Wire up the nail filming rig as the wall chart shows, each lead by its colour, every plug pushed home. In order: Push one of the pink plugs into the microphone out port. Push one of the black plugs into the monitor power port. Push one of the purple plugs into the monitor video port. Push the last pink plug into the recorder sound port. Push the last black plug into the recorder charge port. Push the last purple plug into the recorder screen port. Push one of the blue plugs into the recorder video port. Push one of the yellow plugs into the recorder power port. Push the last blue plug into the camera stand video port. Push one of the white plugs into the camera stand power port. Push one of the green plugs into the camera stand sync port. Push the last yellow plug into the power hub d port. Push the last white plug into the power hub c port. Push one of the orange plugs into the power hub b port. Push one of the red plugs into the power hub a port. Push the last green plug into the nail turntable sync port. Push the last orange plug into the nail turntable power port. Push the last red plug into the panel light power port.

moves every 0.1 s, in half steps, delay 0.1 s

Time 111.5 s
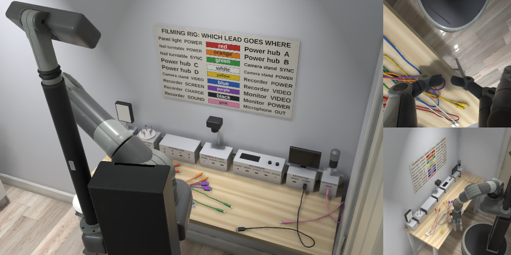C536 R425816566495600507408498461015t500479658i530625657m500518660r470616665e389661533

R486534538e490538515
R493526521r500505496
R497518508t500504500m500496500r500506494
R500510502t500505500
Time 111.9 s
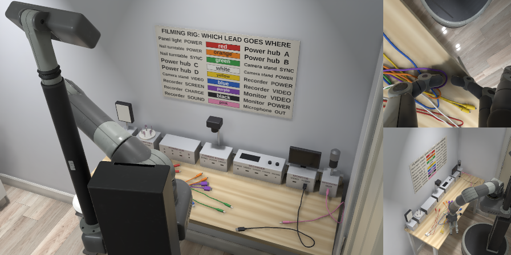C536 R422824574496600508408500461015t500479658i530625657m500518660r470620662e388670537

Rt500505500m500495500
Rt500504500m500496500
Rm500496501
Rt500503501m500496501
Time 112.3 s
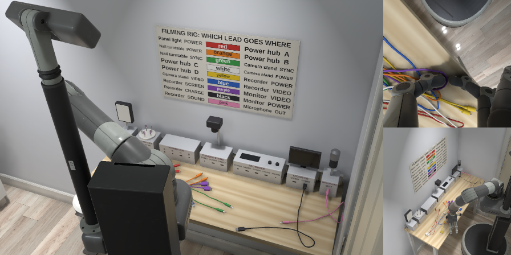C536 R422825575496600508408500461005t500484657i530625657m500513660r470619662e388670537

Rt500503501m500496501
Rt500504500m500495500
R500502500t500504500m500495500
Rt500505500m500494500
Rt500501499m500497498
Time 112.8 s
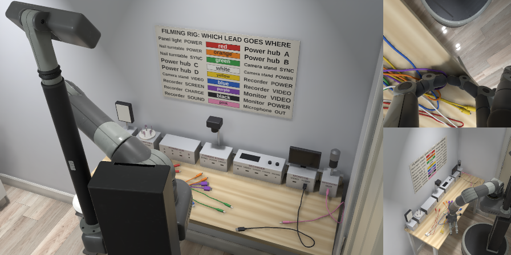C536 R422825575496600508408500461000t500487658i530625657m500509661r470619662e388670537

Rt500503497i500497503m500493496r500502498
Rt500504497i500491507m500492495r500497502
R500500500i500491508m500492496r500494505
R500498500i500492506r500494504
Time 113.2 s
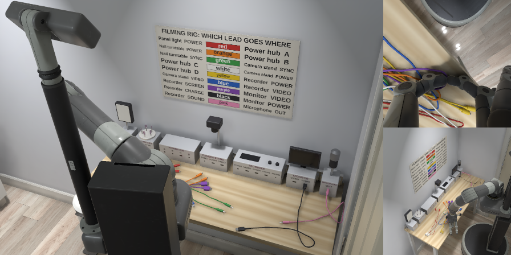C536 R422825575496600508408500461000t500487658i530621660m500509660r470616664e388670537

R500492500i500492506r500497502
R498486498i500492506r500498501
R494478497500502500500i500492505r500501500
R490474496i500494504
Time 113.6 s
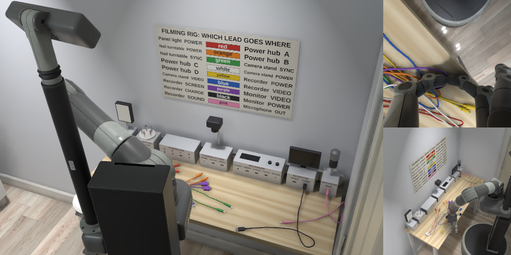C536 R421823574496600508408500461000t500487658i530610669m500508660r470606672e388667536

R486468496i500497502
R483462495i500496502r500499500e506462477
R481456493500502502500i500497501r500497502e505458470
R479450493i500498501r500495503
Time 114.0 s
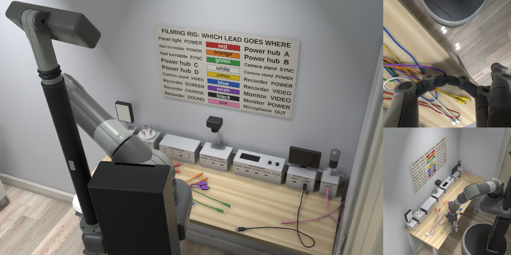C536 R418815573496600508407499462000t500487658i530604673m500508660r470607671e390658531

R475444492498502500500i500497502r500495503
R473438492498502500500i500495502r500498501
R473432492498502502500i500497501r500499501
R477428492500504502500i500499500r500499500e513448443
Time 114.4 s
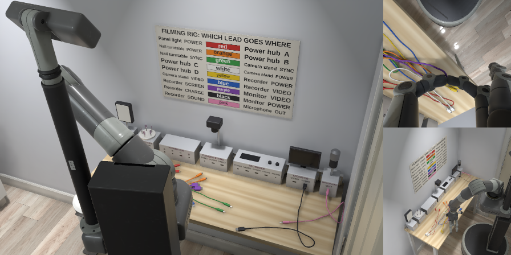C536 R413803572495600508407499463000t500487658i530601674m500508660r470602673e392649524

R479426495500504500500i500497501r500499500
R481426495498504500500i500496502r500501499
R486426498498504500500i500496502r500498501
R492424499498504500500r500497502
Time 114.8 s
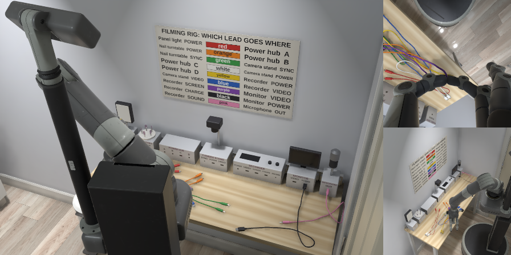C536 R408787571494600508406497466000t500487658i530597675m500508660r470602673e396637511

R498422500500504500500r500497501
R502422500500504500500
R508422503498506500500r500499500
R513422508498506500500r500497501
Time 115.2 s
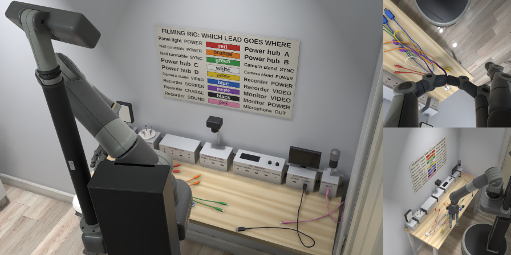C536 R407770570494600508405497469000t500487658i530595676m500508660r470599675e403627499

R517422509500506500500r500496502
R521426509
R521432507498504500500
R519436509498504498500
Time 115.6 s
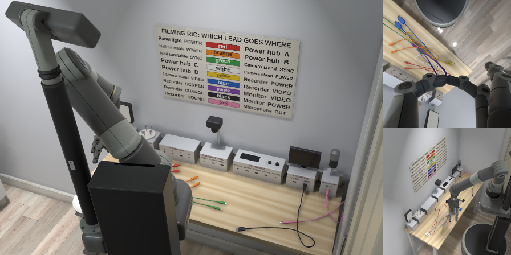C536 R411752572494599508404496473000t500487658i530595676m500508660r470596676e411620491

R517442509500504498500
R515450506500504500500
R514458504
R511464506498502498500
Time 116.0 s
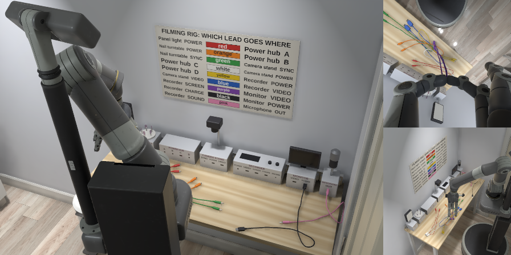C536 R415740573494599508403496476000t500488658i530595676m500507660r470595677e418616485

R509472505
R508478503500502500500
R506484501
R504490501
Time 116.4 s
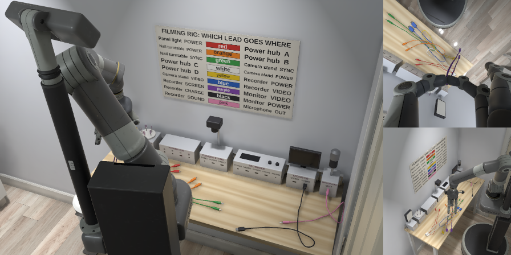C536 R417733574494600508403496478000t500488658i530595676m500507660r470595677e421615482

R500494502
hold
hold
R502500498
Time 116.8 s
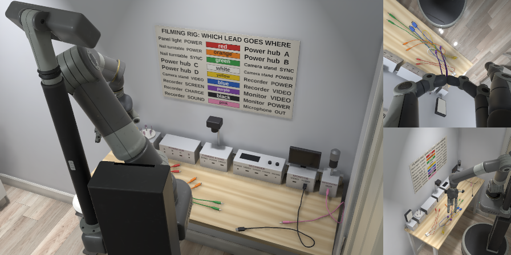C536 R417731574494600508403496478000t500488658i530595676m500507660r470595677e421615482

hold
R500500500
hold
hold
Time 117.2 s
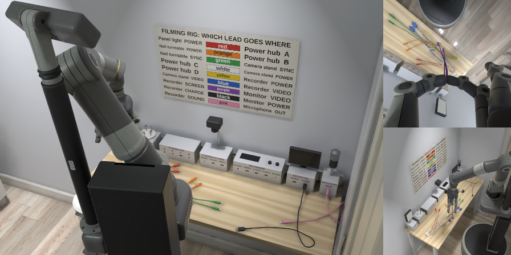C536 R418732574494600508403496478000t500488658i530595676m500507660r470595677e421615482

hold
hold
hold
hold
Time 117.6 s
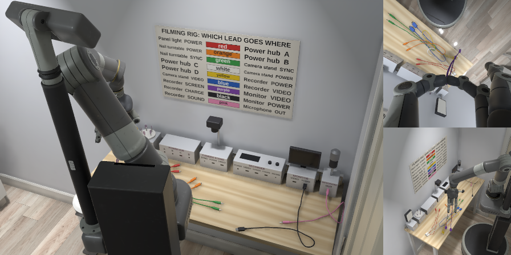C536 R418731574494600508403496478000t500488658i530595676m500507660r470595677e421615482

hold
hold
hold
hold
